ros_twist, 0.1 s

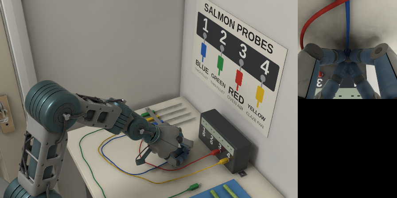R 682 -66 910, 71 -3 -70, 52 69 50, 9, tips 0 -18 156, 18 0 156, 0 10 152, -8 0 152. Camera 69 -826 1826, 43 68 -59, 85 -53 0

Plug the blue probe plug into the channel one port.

twist: {linear: {x: 0.021, y: 0.015, z: 0.090}, angular: {x: -0.01, y: 0.06, z: -0.04}}
gripper: {position: 0.000}
thumb: {thumb_x: 0.000, thumb_y: 0.000, thumb_z: 0.000}
index: {index_x: 0.000, index_y: 0.000, index_z: 0.000}
middle: {middle_x: 0.000, middle_y: 0.000, middle_z: 0.000}
ring: {ring_x: 0.000, ring_y: 0.000, ring_z: 0.000}
